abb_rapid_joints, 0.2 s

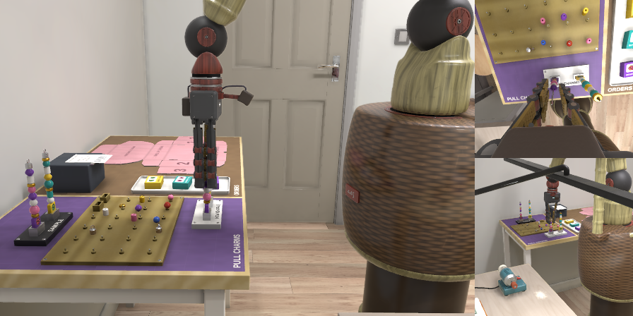R joints 2 15 41 95 6 28 10, 536 -3 96, 1 5 -100, -30 -95 -5, 23. Torso joints 269. Base. Camera 661 808 368, -22 -94 -27, -97 22 1
MoveAbsJ [2.0,14.6,41.4,95.5,6.2,28.0,10.0], vmax, fine, tool0;
g_MoveTo 23.0;
Set_torso [269.1];
Set_base [0.0,0.0,0.0];

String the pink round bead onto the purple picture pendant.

MoveAbsJ [2.0,13.7,41.0,95.9,6.0,28.8,10.1], vmax, fine, tool0;
Set_base [0.2,0.1,0.0];
